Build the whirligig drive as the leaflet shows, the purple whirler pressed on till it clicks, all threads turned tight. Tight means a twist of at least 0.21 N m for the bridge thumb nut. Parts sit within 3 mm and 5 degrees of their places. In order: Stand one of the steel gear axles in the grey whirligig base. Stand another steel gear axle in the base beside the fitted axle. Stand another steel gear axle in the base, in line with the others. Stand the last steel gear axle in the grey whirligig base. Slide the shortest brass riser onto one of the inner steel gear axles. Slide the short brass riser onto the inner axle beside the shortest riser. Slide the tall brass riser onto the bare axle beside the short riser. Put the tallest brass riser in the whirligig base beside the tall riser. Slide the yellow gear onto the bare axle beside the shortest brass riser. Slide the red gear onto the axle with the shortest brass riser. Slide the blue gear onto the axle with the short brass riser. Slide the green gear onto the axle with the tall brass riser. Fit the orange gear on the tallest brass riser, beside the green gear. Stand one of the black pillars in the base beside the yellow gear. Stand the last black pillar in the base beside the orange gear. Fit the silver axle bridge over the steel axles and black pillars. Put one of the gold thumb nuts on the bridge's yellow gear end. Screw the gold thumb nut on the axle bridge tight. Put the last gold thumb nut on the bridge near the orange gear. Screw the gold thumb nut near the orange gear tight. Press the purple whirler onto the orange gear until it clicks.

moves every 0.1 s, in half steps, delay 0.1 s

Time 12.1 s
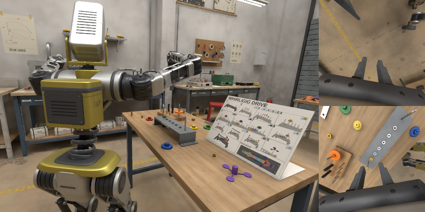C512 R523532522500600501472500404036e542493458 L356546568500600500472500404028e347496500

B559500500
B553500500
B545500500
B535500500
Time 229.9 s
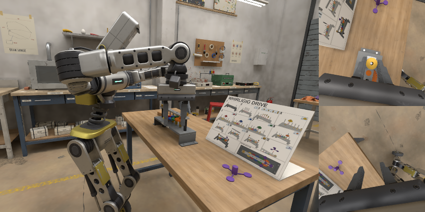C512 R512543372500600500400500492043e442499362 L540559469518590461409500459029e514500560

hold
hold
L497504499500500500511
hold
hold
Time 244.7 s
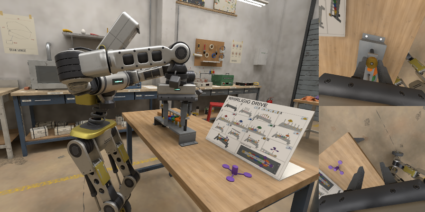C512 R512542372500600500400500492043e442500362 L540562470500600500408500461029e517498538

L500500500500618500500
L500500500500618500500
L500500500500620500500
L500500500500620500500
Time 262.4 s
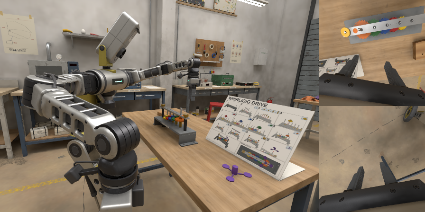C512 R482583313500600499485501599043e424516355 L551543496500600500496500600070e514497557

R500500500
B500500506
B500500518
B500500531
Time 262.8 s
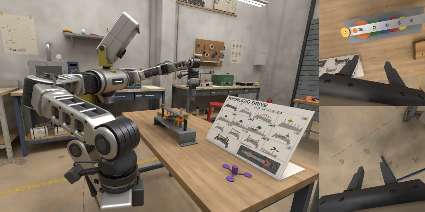C512 R483583313500600500485500599043e424516355 L551543496500600500496500600070e513497557

R503498503 L501500504 B500500542
B500500551
R503500501 B500500560
R503500501 L498500501 B500500568
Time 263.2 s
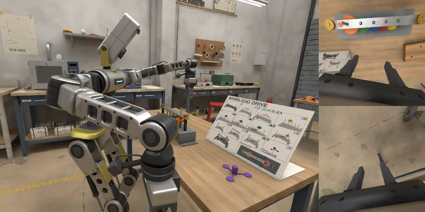C512 R503583323500600500473500596043e440516357 L549543513500600500484500599070e504497569

B500500573
B500500575
L500500500 B500500576
B500500574
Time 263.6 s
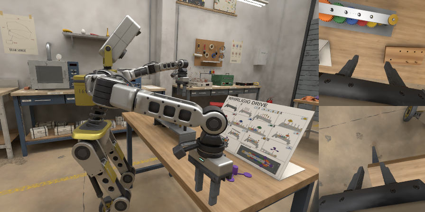C512 R537583346500600500453500588043e468516365 L539543541500600500463500593070e483497586

B500500571
B500500565
B500500558
B500500548
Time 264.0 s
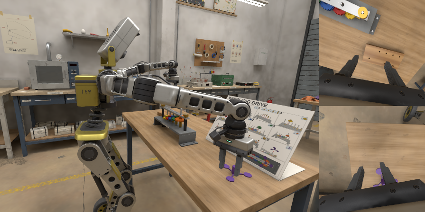C512 R564583375500600500435500576043e493516379 L524543566500600500444500583070e460497598

R499500498 B500500538
B500500526
R499500498 L501500497 B500500514
R499500496 L503500497
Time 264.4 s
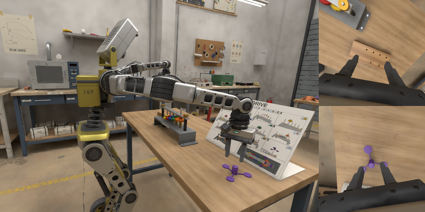C512 R576583394500600500426500567043e505516389 L514543579500600499434500575070e446497602

hold
hold
hold
hold
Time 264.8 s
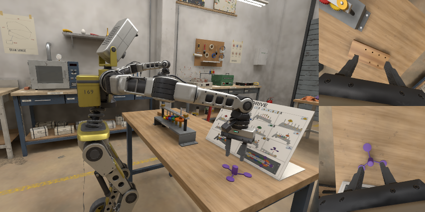C512 R577583394500600500426500567043e506516389 L514543579500600500434500575070e446497602

R506512500
R513526502
R513542502
R509552501
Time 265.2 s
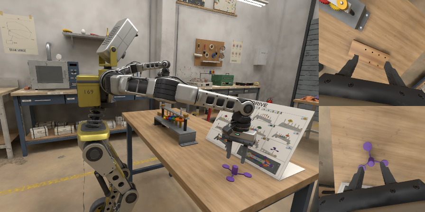C512 R579587395500600500426500567043e507517391 L514543579500600500433500575070e446497602

R502546499
R500532500
R500522500
R500516500
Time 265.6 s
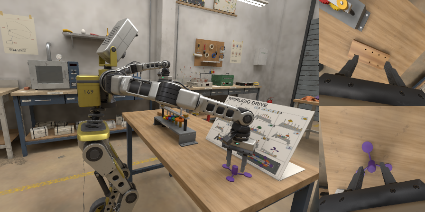C512 R579596395500600500426500567043e509521394 L514543579500600500433500575070e446497602

R500508500
hold
R500500500500500500460
R500500500500500500460
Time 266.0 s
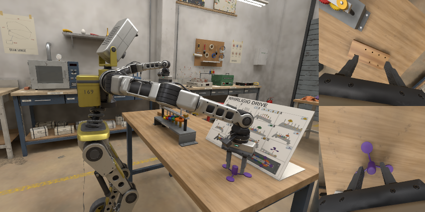C512 R579597395500600500426500567043e510522395 L514543579500600500433500575070e446497602

R500500500500500500460
hold
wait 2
R500482500
R499460503
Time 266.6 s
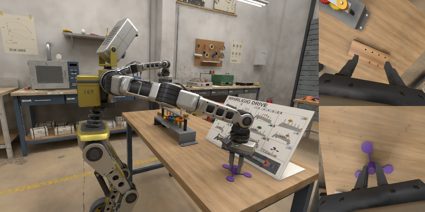C512 R579597395500600500426500567020e510522395 L514543579500600500433500575070e446497602

R494432513
R485414529501496502500
R472412553501482502500
R461422574500466500500
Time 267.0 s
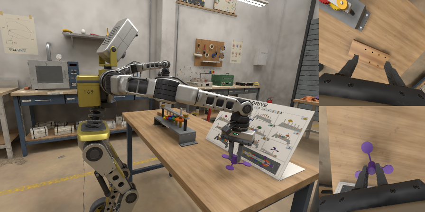C512 R578584398500600500425500566020e507516391 L514543579500600500433500575070e446497602

R450438592500458500500
R444452605501456502500
R444458610501456502500e498480501
R444458610501456502500
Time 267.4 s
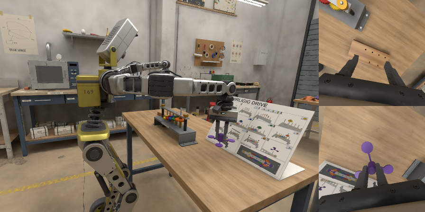C512 R568570417501600500409501542020e502512386 L514543579500600500433500575070e446497602

R441458608501458502500
R442460610501458502500
R444460610501458502500
R444458610501458502500
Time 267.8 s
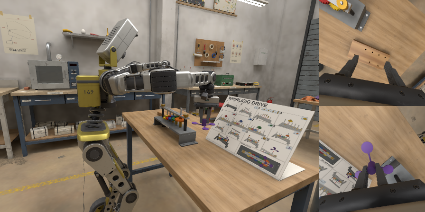C512 R555560441501600500401501511020e505508389 L514543579500600500433500575070e446497602

R444458610502458499500
R443460608500458500500e533470556
R448462597501462502500e530466559
R455466587501466502500
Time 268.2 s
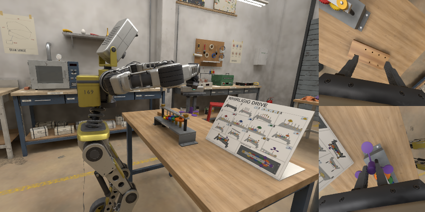C512 R543551465501600500402501478020e512503400 L514543579500600500433500575070e446497602

R465476563502474499500
R478486540500484500500
R490492519
hold
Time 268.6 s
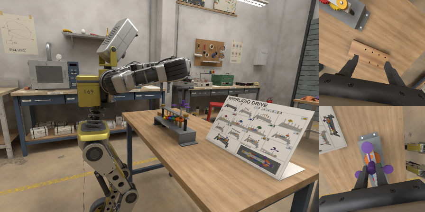C512 R535546479501600500409501459020e516498410 L514543579500600500433500575070e446497602

R502500499502500499500
hold
R501502502
R498506507
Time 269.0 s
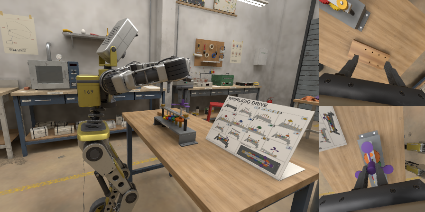C512 R535545480501600500409501459020e516498410 L514543579500600500433500575070e446497602

R498512513
R498516511
R498516507
R499516503
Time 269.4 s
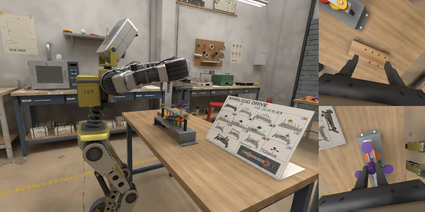C512 R534547482501600500409501459020e517499412 L514543579500600500433500575070e446497602

R501516502
R500516500
R500514500
R500508500
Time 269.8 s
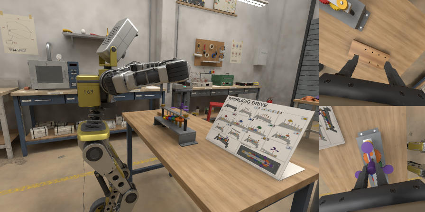C512 R534551482501600500409501459020e517500412 L514543579500600500433500575070e446497602

hold
hold
R500508500
R500514500
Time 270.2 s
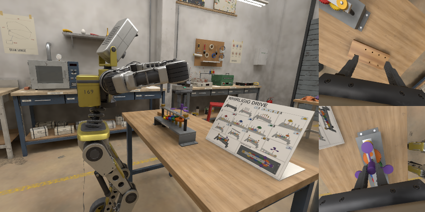C512 R534552482501600500409501459020e517501412 L514543579500600500433500575070e446497602

R500518500
R502524499
R502532499
R502538499
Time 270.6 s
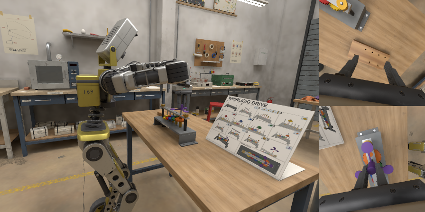C512 R534553482501600500409501459020e518501412 L513543579500600500433500575070e446497602

hold
hold
hold
R502528499
R502518499
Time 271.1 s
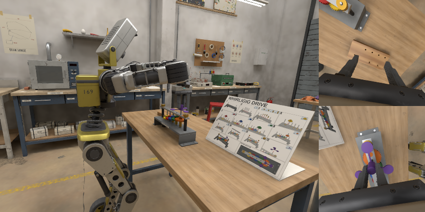C512 R534553482501600500409501459020e518502412 L513543579500600500433500575070e446497602

R502508499
R500500500
R500496500
R500492500
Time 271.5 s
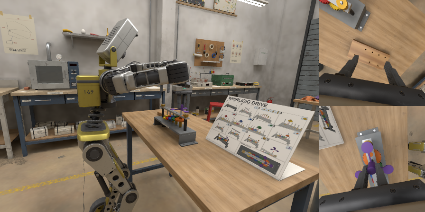C512 R534553482501600500409501459020e518502412 L514543579500600500433500575070e446497602

hold
hold
R500500500e499492503
R500504500500500500512
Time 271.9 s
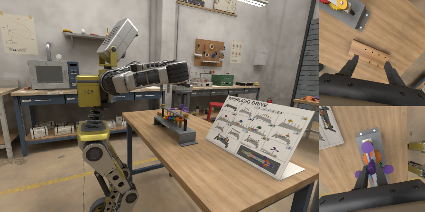C512 R534553482501600500409501459020e518501412 L514543579500600500433500575070e446497602

hold
hold
hold
R500498500
R500488500
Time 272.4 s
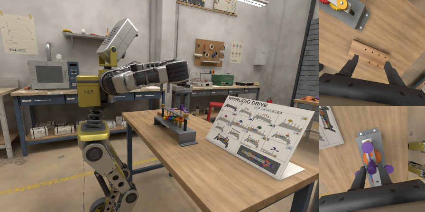C512 R534553482501600500409501459032e517501412 L514543579500600500433500575070e446497602

R500472500
R497450499
R495430498500500500509
R482416492
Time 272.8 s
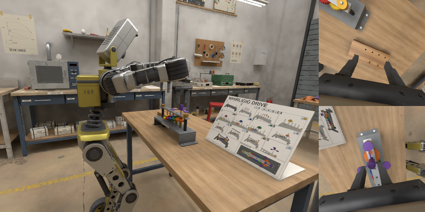C512 R534545482501600501409501459032e517498412 L514543579500600500433500575070e446497602

R467412484498500501522
R454426478
R449450476500500500508e479472478
R456472480e484484478
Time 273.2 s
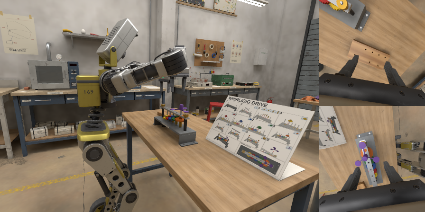C512 R526528478501600500409501459070e514492410 L514543579500600500433500575070e446497602

R470484487
R485494495
hold
hold
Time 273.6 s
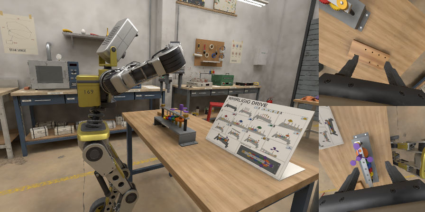C512 R521525476501600500409501459070e512490407 L514543579500600500433500575070e446497602

hold
hold
hold
hold
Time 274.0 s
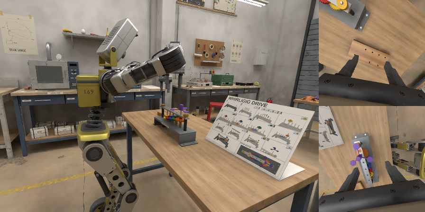C512 R521525476501600500409501459070e512490407 L514543579500600500433500575070e446497602

hold
hold
hold
hold
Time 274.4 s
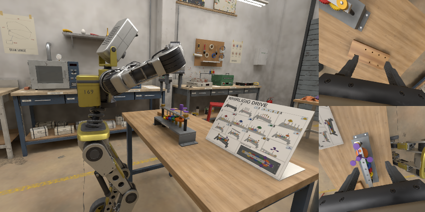C512 R521525476501600500409501459070e512490407 L514543579500600500433500575070e446497602

done
